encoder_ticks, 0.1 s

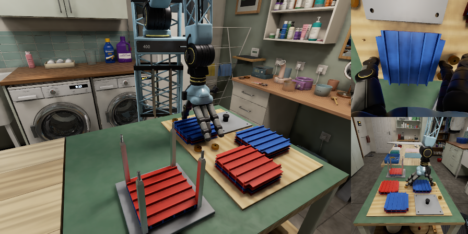R joints -15 47 2 124 -10 9 4, 544 153 46, 0 0 -100, 92 39 1, 152, tips 0 -92 176, 30 125 157, 0 90 178, -30 125 157. Torso joints 703. Base. Camera 1213 17 413, -89 7 -44, 7 100 1
1873,2582,2075,3464,1930,2145,2097,152,0,-92,176,30,125,157,0,90,178,-30,125,157,703,0,0,2048

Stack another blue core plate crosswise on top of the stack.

1873,2582,2074,3464,1930,2144,2097,152,0,-89,176,30,125,157,0,87,178,-30,124,158,703,0,0,2048
